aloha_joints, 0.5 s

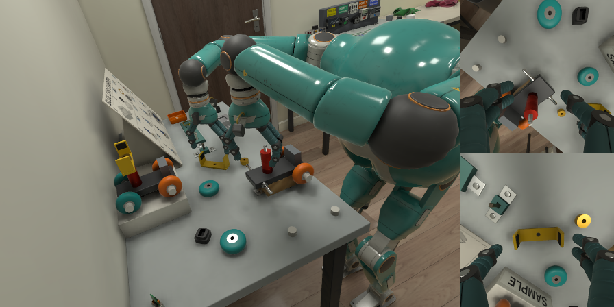R joints 108 65 -73 96 98 -92 -79, 531 -198 77, 0 -1 -100, -69 72 0, 108, tips 0 -63 145, 12 62 147, -12 62 147. L joints 114 43 -61 93 99 -103 -148, 481 31 146, -2 -3 -100, 71 -70 0, 72, tips 0 45 146, 12 -44 147, -12 -44 147. Torso joints 411. Base. Camera 679 493 489, -24 -80 -54, -91 38 -16
[1.984, 0.757, -1.065, 1.619, 1.735, -1.799, -2.582, 0.57, 0.000, 0.045, 0.146, 0.012, -0.044, 0.147, -0.012, -0.044, 0.147, 1.885, 1.142, -1.276, 1.673, 1.711, -1.600, -1.373, 0.86, 0.000, -0.063, 0.145, 0.012, 0.062, 0.147, -0.012, 0.062, 0.147, 0.411, 0.000, 0.000, 0.000]

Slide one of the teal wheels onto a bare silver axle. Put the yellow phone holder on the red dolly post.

[1.939, 0.817, -1.105, 1.517, 1.707, -1.738, -2.408, 0.58, 0.000, 0.045, 0.146, 0.012, -0.044, 0.147, -0.012, -0.044, 0.146, 1.886, 1.142, -1.275, 1.674, 1.711, -1.601, -1.373, 0.86, 0.000, -0.064, 0.146, 0.012, 0.062, 0.147, -0.012, 0.062, 0.147, 0.411, 0.000, 0.000, 0.000]
